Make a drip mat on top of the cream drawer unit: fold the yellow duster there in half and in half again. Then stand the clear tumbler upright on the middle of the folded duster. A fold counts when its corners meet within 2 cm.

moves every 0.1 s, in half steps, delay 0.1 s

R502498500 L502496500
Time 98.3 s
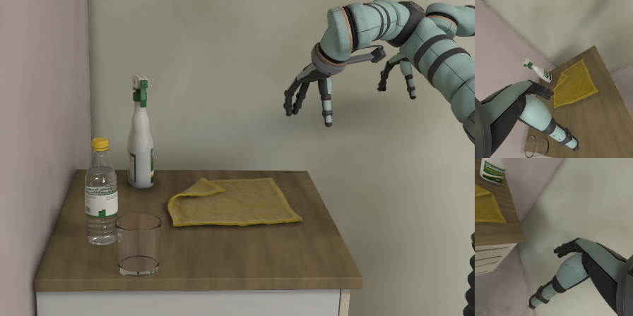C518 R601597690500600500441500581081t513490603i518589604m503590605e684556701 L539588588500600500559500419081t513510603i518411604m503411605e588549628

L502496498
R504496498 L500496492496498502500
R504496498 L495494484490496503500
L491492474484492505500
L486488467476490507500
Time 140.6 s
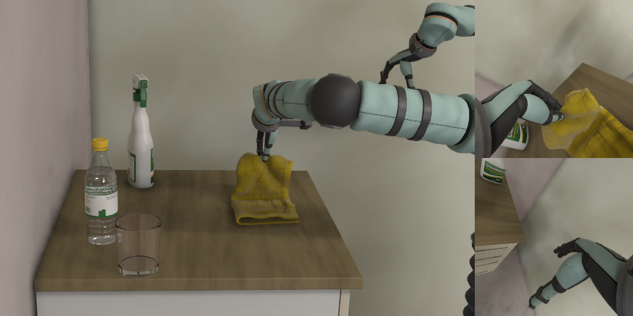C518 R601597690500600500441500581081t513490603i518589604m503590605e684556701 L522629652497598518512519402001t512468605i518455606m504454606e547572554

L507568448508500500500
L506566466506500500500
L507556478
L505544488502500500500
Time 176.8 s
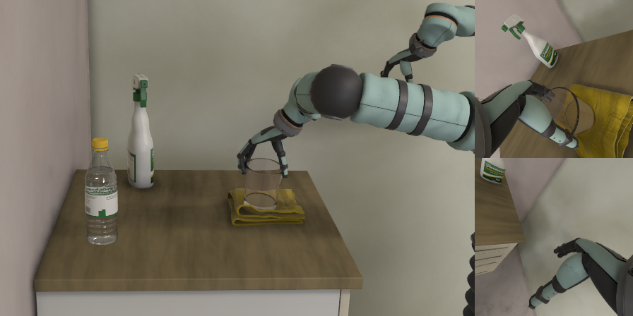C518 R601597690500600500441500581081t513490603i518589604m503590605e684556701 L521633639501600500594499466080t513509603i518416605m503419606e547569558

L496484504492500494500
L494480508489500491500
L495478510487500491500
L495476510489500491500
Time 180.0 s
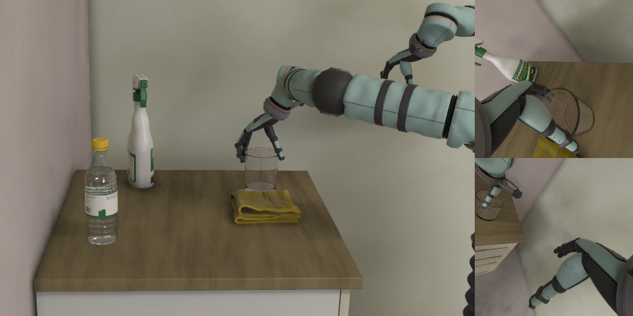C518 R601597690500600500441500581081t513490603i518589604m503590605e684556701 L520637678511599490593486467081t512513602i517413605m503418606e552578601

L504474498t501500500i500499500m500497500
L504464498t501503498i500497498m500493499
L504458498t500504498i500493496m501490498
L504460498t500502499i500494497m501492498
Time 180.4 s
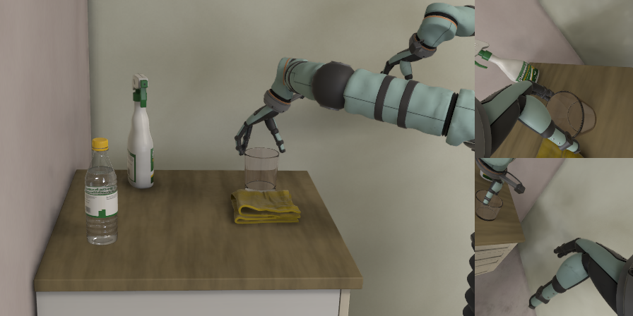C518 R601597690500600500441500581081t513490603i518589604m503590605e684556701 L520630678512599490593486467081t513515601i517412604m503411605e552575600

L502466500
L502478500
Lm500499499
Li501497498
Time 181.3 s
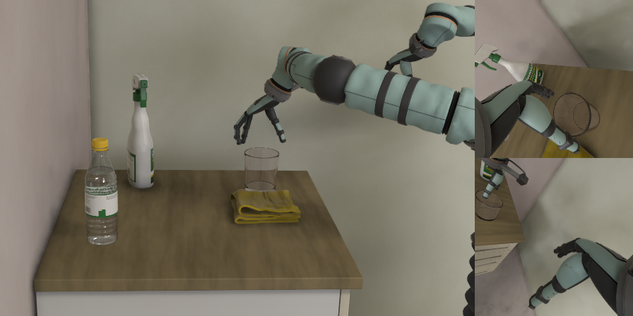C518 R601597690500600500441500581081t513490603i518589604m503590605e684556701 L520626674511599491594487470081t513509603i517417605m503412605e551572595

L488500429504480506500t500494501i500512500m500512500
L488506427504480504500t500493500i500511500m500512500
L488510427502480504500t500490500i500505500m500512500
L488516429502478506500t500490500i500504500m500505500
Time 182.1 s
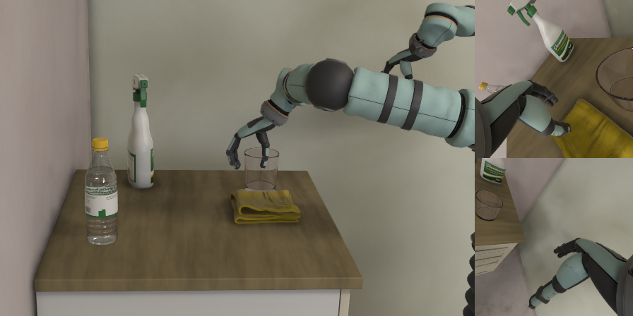C518 R601597690500600500441500581081t513490603i518589604m503590605e684556701 L513632646503600499600497499043t513489605i517435605m504433605e546570573

L494550456500490502500t500491498i500503499m500503499
L498554472t500503500i500495500m500498500e498514494
L501552488t500503500
L502540496
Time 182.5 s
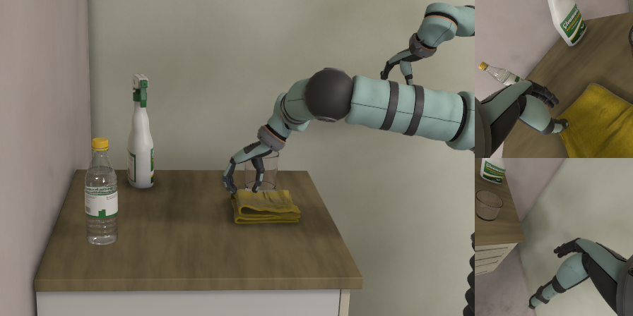C518 R601597690500600500441500581081t513490603i518589604m503590605e684556701 L511644636501600500600499507033t513483604i518438605m504436605e546573568

L502528498
L504512500
L504500500
L504496500
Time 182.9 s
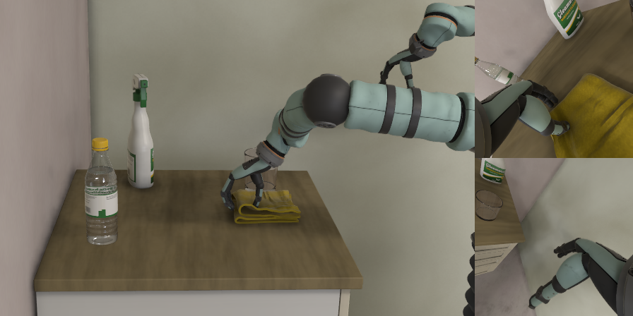C518 R601597690500600500441500581081t513490603i518589604m503590605e684556701 L510651636501600500600499507039t513486604i518435605m504434605e545576569

hold
Lt500497500i500502500m500502500
Lt500495500i500505500m500504500
Lt500495500m500504500
Lt500496500i500504500m500504500
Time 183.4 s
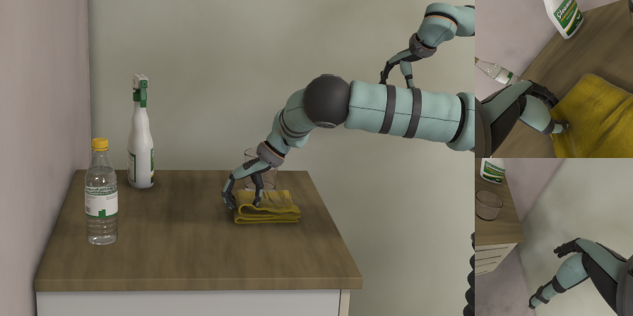C518 R601597690500600500441500581081t513490603i518589604m503590605e684556701 L511651636501600500600499507034t513483604i518438605m504437605e545576569

Lt500496500i500504500m500504500
Lt500496500i500504500m500504500
Lt500496500i500504500m500504500
Lt500496500i500504500m500504500
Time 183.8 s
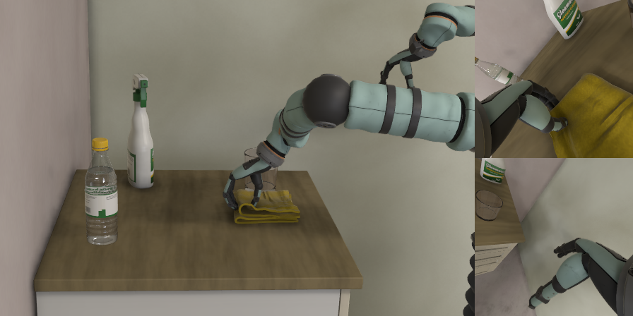C518 R601597690500600500441500581081t513490603i518589604m503590605e684556701 L511651636501600500600499507024t513479605i518443605m504442605e545576569

Lt500496500i500504500m500504500
Lt500496500i500504500m500504500
Lt500496500i500504500m500504500
Lt500495500i500504500m500504500
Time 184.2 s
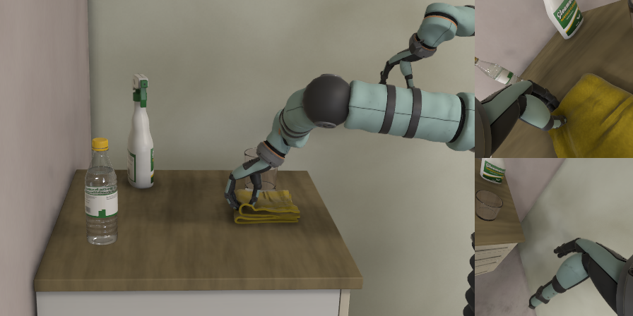C518 R601597690500600500441500581081t513490603i518589604m503590605e684556701 L511651636501600500600499507015t513475605i518448605m504447605e545576569

Lt499495500i500504500m500504500
Lt499495500i500504500m500504500
Lt500495500i500505500m500504500
Lt500494500i500505500m500505500
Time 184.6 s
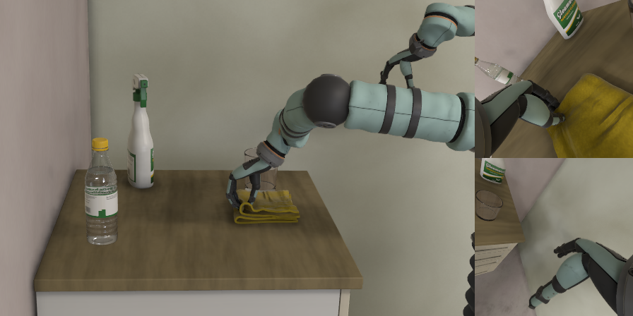C518 R601597690500600500441500581081t513490603i518589604m503590605e684556701 L511651636501600500600499507006t513471605i518452606m504452605e545576569

Lt500493499i500506500m500505500
Lt500491499i500507499m500505500
Lt500496499i500508498m500506500
Li500504498m500507499
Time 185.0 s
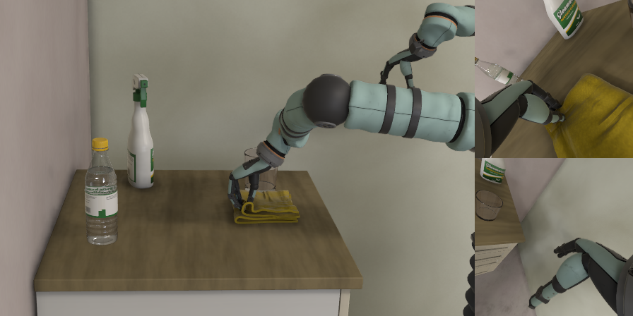C518 R601597690500600500441500581081t513490603i518589604m503590605e684556701 L511651636501600500600499507003t512470606i518455606m504455606e545576569

Lt501492498i499504499m500504499
Lt502478493i498511495m500505496
Lt504467486i497518491m501508494
Lt505460479i497524487m501512492
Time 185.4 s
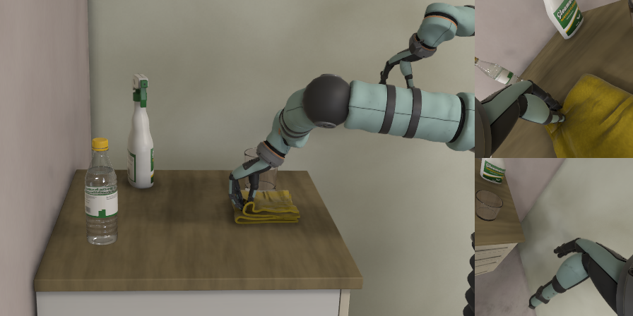C518 R601597690500600500441500581081t513490603i518589604m503590605e684556701 L511651636502600500600498507001t512470606i518456606m503456606e545576569

Lm501512493
Lt505462480
hold
hold
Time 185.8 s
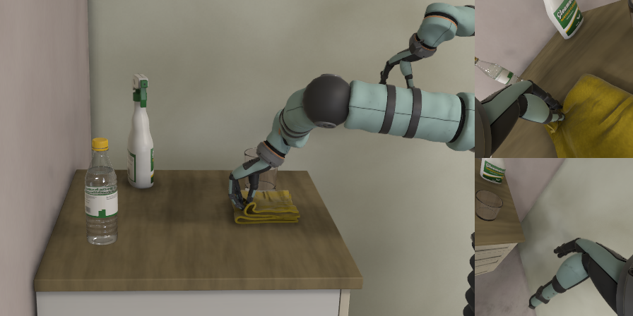C518 R601597690500600500441500581081t513490603i518589604m503590605e684556701 L511651636501600500600499507000t513469606i518456606m502458605e545576569

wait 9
L502490500
L502482498
L502478496
L502478494
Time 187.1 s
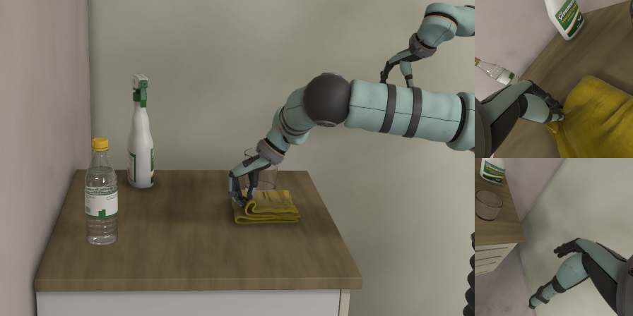C518 R601597690500600500441500581081t513490603i518589604m503590605e684556701 L510649635502600500600498507000t513469606i518456606m502458605e545575568

L501482490
L499490488
L499500490
L502508492
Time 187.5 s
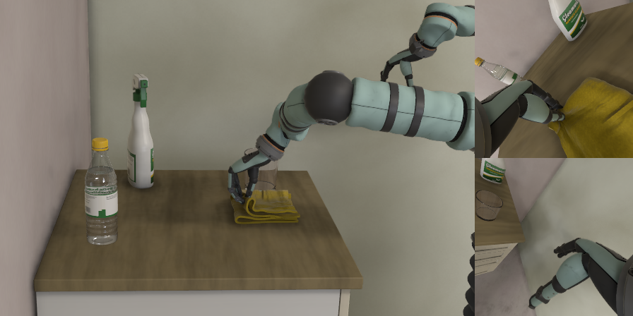C518 R601597690500600500441500581081t513490603i518589604m503590605e684556701 L510647634501600500600499507000t513469606i518456606m502458605e546574566

L502514496
L502514498
hold
hold
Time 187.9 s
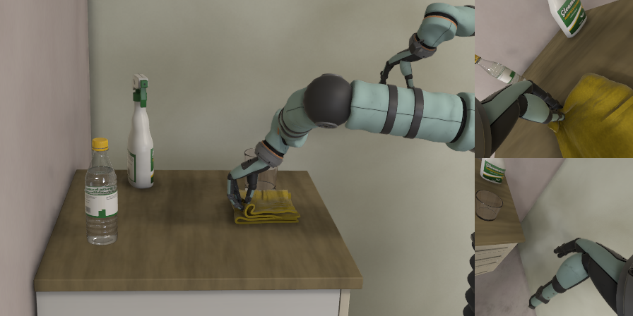C518 R601597690500600500441500581081t513490603i518589604m503590605e684556701 L510650633502600500600498507000t513469606i518456606m502458605e545575566

hold
L502496500t504466483i497520489m502507495
L498498500t502485493i499505497m501496499
L494496498t500508499i499487500m500483501
L492494498t500517499i499482500m500480501
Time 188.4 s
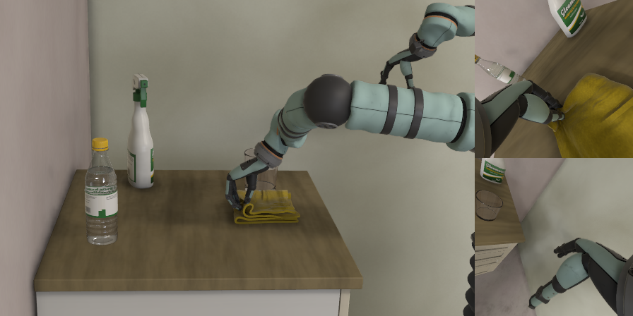C518 R601597690500600500441500581081t513490603i518589604m503590605e684556701 L509651633502600500600498507001t513468605i518455606m504455604e545575567

L492492498t500519499i499481499m500482500
L494492498t500512499i500489499m500492499
L492488498t500504500i500496500m500498500
L492482498
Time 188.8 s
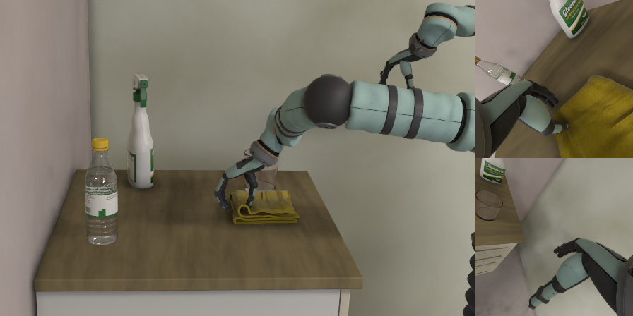C518 R601597690500600500441500581081t513490603i518589604m503590605e684556701 L506649633502600500600498507037t513486604i518435605m503436605e545575566

L494470498i500501500
L496458498
L500448500
L504448500
